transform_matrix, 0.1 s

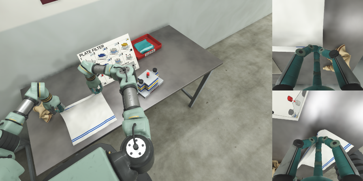R 614 -236 94, 0 0 -100, -100 2 0, 0, tips 0 -8 146, 6 4 146, -4 6 146. L 620 36 95, 0 0 -100, -48 88 0, 0, tips 0 5 147, 8 0 145, -6 -7 146. Base. Camera -36 -182 913, 50 -28 -82, -55 -83 -5
right matrix: -0.015 -1.000 0.000 0.614 -1.000 0.015 -0.003 -0.236 0.003 0.000 -1.000 0.094; gripper: 0.000; thumb: 0.000 -0.008 0.146; index: 0.006 0.004 0.146; middle: -0.004 0.006 0.146
left matrix: -0.875 -0.484 0.003 0.620 -0.484 0.875 0.000 0.036 -0.002 -0.002 -1.000 0.095; gripper: 0.000; thumb: 0.000 0.005 0.147; index: 0.008 0.000 0.145; middle: -0.006 -0.007 0.146
base: 0.000 0.000 0.000

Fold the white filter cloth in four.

right matrix: -0.016 -1.000 -0.003 0.586 -1.000 0.016 -0.001 -0.236 0.002 0.003 -1.000 0.105; gripper: 0.045; thumb: 0.000 0.022 0.123; index: -0.030 -0.017 0.109; middle: 0.030 -0.017 0.109
left matrix: -0.875 -0.484 -0.002 0.590 -0.484 0.875 -0.001 0.037 0.002 0.000 -1.000 0.105; gripper: 0.046; thumb: 0.000 -0.028 0.122; index: -0.029 0.016 0.111; middle: 0.028 0.016 0.111
